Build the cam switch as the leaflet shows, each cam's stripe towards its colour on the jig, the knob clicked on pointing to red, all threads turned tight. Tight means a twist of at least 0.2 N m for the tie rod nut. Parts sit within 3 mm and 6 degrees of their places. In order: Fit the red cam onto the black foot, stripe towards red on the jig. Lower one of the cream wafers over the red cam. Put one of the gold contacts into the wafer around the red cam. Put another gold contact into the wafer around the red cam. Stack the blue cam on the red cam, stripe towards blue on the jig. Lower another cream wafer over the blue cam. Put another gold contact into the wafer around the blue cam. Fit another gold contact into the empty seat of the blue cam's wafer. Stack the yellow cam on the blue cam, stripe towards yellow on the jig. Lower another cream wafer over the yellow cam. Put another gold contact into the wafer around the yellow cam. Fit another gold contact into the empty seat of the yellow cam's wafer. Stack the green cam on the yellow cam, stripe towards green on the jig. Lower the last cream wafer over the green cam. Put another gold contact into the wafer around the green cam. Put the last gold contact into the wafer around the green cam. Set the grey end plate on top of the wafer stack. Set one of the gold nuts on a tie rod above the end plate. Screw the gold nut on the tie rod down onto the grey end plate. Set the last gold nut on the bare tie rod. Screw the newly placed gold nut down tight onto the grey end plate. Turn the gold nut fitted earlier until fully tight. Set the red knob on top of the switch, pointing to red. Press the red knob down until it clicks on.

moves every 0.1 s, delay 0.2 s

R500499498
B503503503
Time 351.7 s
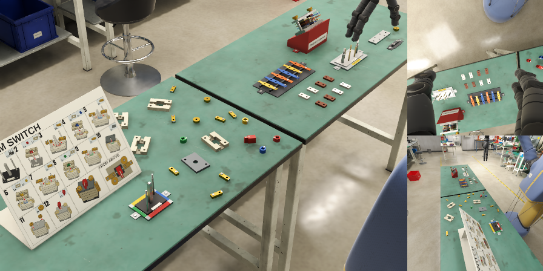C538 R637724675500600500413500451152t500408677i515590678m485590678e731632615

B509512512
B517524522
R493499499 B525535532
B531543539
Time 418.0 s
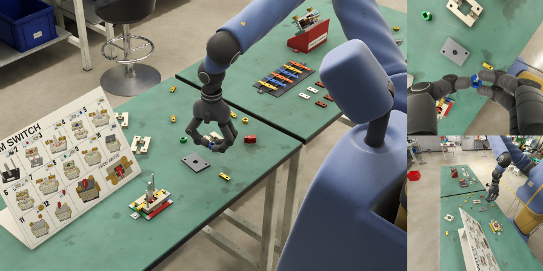C538 R502780590501600501595499467010t500482658i515514660m485514660e586655646

R451499464500508501500e451506474
R451499463500507501500e452507472
R453501465500505501500e456508472
R457503468500505501500e460509474
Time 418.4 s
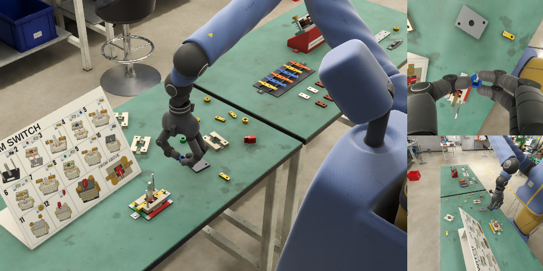C538 R480780574501600500590499456010t500482658i515514660m485514660e563656634

R467506475500504501500e469511480
R479508484e479510488
R489508491500501501500
hold
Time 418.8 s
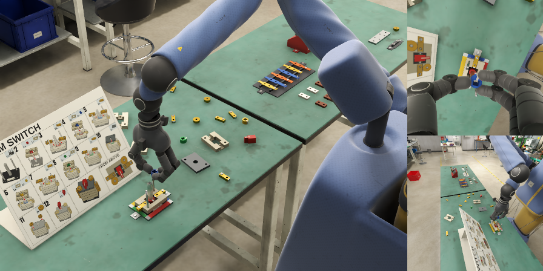C538 R462782561501600500586499450010t500482658i515514660m485514660e545659622

Rt500502499i500496498m500496497
hold
hold
R500501499499500499500
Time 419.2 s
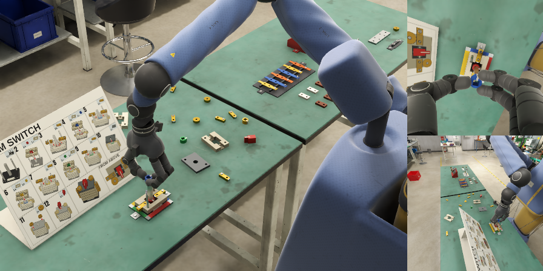C538 R459784559501600500586499449010t500482658i515514660m485514660e542660620

R501503499498501496500
R501503499498502495500
R500501499499501497500
R501501499
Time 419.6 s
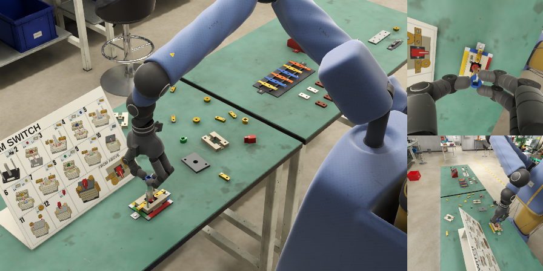C538 R459785559503600498586497448010t500481658i515514660m485514660e541661621

R501502499
R500504499
R500505498
R500505498
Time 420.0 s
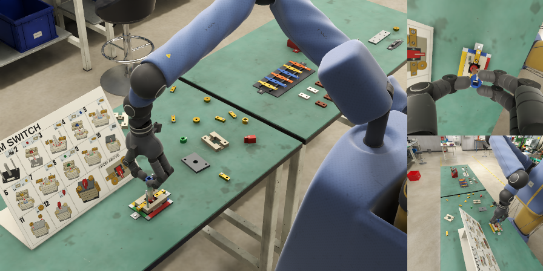C538 R459786559505600497585494448010t500481658i515514660m485514660e540663621

hold
R500500499
hold
hold
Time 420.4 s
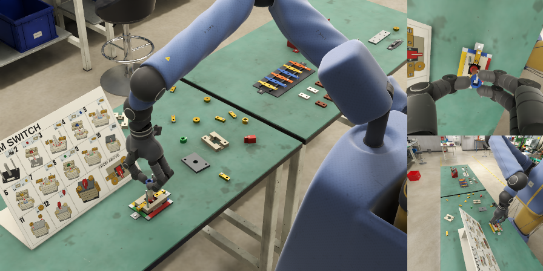C538 R459788559506600497585494448010t500481658i515514660m485514660e539664621

R500503499
R500507499
R500514499
R500520498
R500523498
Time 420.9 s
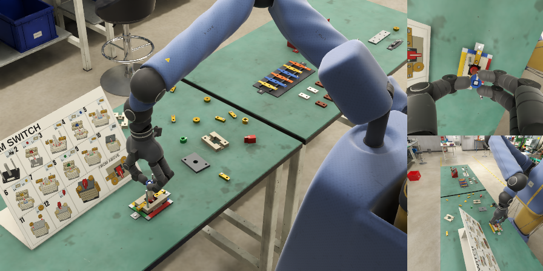C538 R459790559506600497585494448010t500481658i515514660m485514660e539665621

R500521498
R500516498e495510501
R501510499e496506500
R501503499e498503500
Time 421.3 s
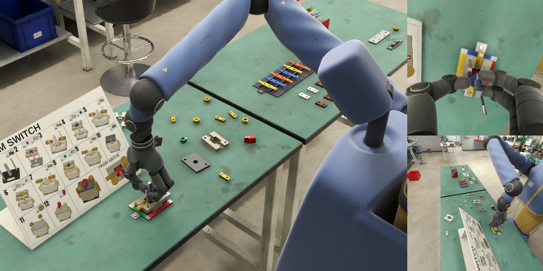C538 R459799559506600497585494448010t500481658i515514660m485514660e536671622

R500500499
hold
hold
Rt500502500i500497499m500497499
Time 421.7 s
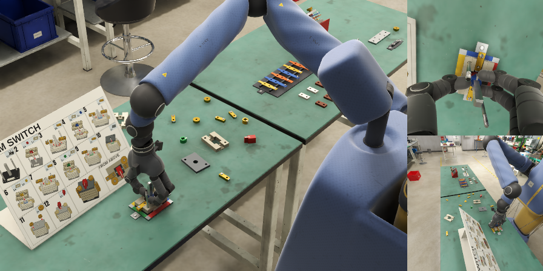C538 R459802559506600497585494448010t500481658i515514660m485514660e535672622

Rt500501500i500499500m500499500
Rt500499500i500501500m500501500
Rt500498500i500502500m500502500
Rt500496500i500504500m500504500
Rt500496500i500505500m500505500
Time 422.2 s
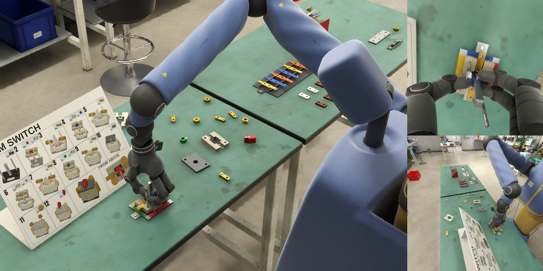C538 R459802559506600497585494448011t500481658i515514661m485515660e535672622

Rt500489501i500513500m500513500
R500499498t500484504i500520504m500520504
Rt500484508i500520508m500520508
Ri500513508m500513508
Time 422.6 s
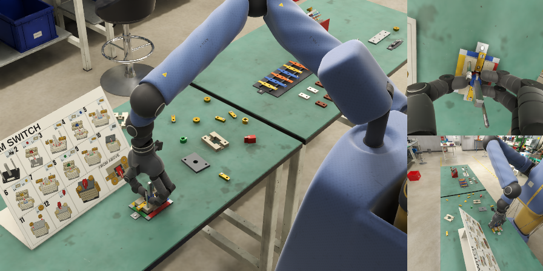C538 R459802559506600497585494448023t500475659i515521660m485521660e535672622

Rt500490506
Rt500490504
hold
Rt500492502
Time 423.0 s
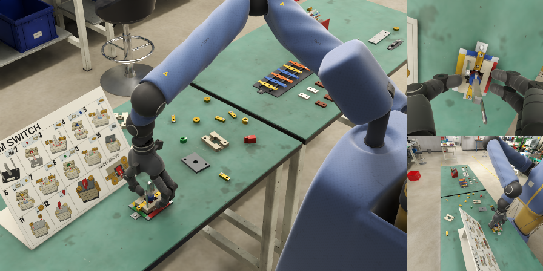C538 R459801559505600497585495448053t500464663i515540669m485540669e535672622

Rt500493501
R500502499t500497501
R500496499t500500502
R501491498
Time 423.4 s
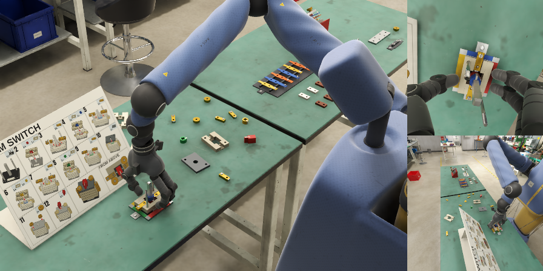C538 R459802559505600497585494448061t500457665i515541669m485541669e535672622

R501485498t500501502
R500474499
R500465500
R500465500
